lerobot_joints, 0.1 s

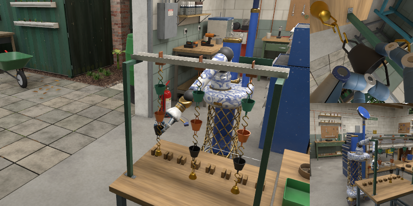R joints -20 62 -35 87 29 -4 9, 743 -129 249, 64 -40 -65, 62 -23 75, 48, tips 0 28 103, 32 14 149, -31 13 149. Torso joints 571. Base. Camera 1873 475 910, -81 -46 -37, -49 87 0
{"j1.pos": -20.2, "j2.pos": 62.3, "j3.pos": -35.2, "j4.pos": 87.2, "j5.pos": 28.6, "j6.pos": -3.8, "j7.pos": 8.6, "grip.pos": 34, "thumb_x.pos": 0.0, "thumb_y.pos": 28.4, "thumb_z.pos": 102.5, "index_x.pos": 31.6, "index_y.pos": 13.8, "index_z.pos": 149.0, "middle_x.pos": -31.0, "middle_y.pos": 12.6, "middle_z.pos": 148.8, "t1.pos": 571.1, "forward.pos": 0.0, "left.pos": 0.0, "turn_left.pos": 0.0}

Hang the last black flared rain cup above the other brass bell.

{"j1.pos": -25.8, "j2.pos": 72.7, "j3.pos": -46.1, "j4.pos": 77.6, "j5.pos": 33.2, "j6.pos": 5.2, "j7.pos": 12.1, "grip.pos": 23, "thumb_x.pos": 0.0, "thumb_y.pos": 28.4, "thumb_z.pos": 102.2, "index_x.pos": 17.1, "index_y.pos": 11.7, "index_z.pos": 145.9, "middle_x.pos": -16.6, "middle_y.pos": 11.0, "middle_z.pos": 145.6, "t1.pos": 571.2, "forward.pos": 0.2, "left.pos": 0.1, "turn_left.pos": 0.0}
